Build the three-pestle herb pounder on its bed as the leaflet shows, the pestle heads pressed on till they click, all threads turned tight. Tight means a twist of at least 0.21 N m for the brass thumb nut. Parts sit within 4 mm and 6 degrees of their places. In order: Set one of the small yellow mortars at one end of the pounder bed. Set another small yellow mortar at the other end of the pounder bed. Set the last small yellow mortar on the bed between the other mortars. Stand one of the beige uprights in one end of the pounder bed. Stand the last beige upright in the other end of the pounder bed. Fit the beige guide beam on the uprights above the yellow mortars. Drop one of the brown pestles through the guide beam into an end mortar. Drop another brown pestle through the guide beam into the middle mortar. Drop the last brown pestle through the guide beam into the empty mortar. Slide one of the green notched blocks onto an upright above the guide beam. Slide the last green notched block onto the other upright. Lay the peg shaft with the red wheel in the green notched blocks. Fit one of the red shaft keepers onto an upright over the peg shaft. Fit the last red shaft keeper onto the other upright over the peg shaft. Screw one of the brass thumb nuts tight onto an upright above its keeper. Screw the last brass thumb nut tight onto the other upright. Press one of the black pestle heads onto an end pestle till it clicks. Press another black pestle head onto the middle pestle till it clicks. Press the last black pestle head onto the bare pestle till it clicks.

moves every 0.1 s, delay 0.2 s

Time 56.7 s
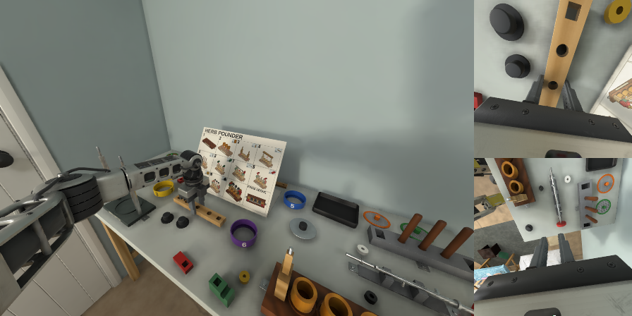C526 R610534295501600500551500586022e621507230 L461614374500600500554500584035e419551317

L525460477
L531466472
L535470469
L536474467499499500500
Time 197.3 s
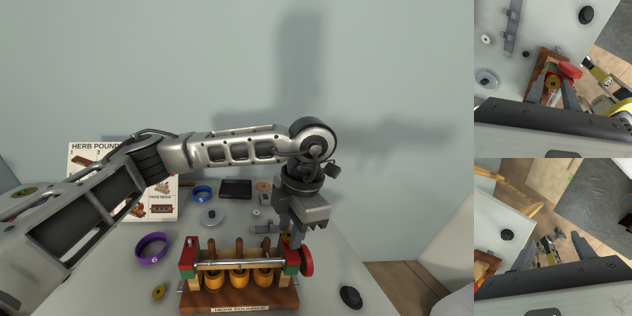C526 R605585276500600500572500431069e628536208 L528576313500600500530500405034e458534323

L500500500500446500500
L500500500500445500500
L500500500500445500500
L500500499500446500500
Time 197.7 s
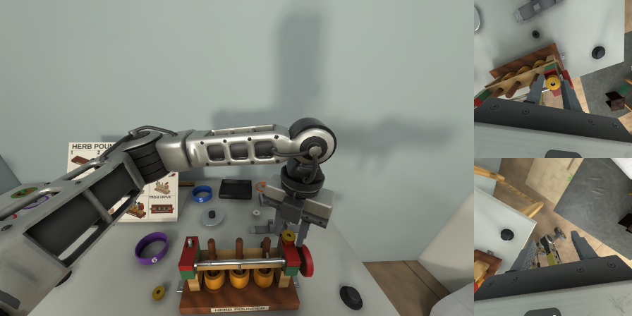C526 R605585276500600500572500431069e628536208 L528576313500600500589500454034e457532323

L500500500500446500500
L500500500500446500500
L500500500500445500500
L500500500500445500500
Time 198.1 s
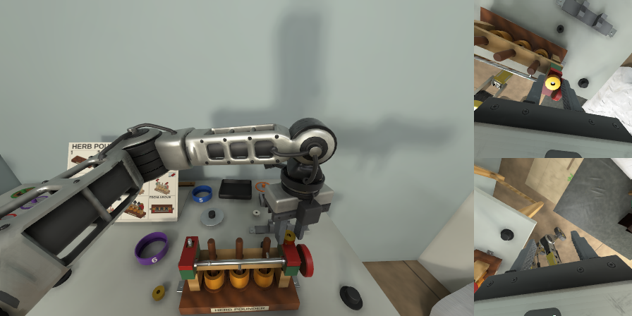C526 R605585276500600500572500431069e628536208 L528576313500600500594500533034e457531323

L500500500500446500500
L500500500500446500500
L500500500500446500500
L500500500500446500500e499492499
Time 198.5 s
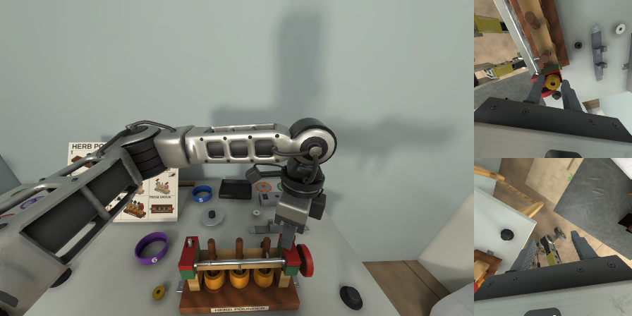C526 R605585276500600500572500431069e628536208 L528576313500600500541500591034e457530322

L500500500500445500500
L500499500501445500500
L500500500500446500500
L500500500500446500500
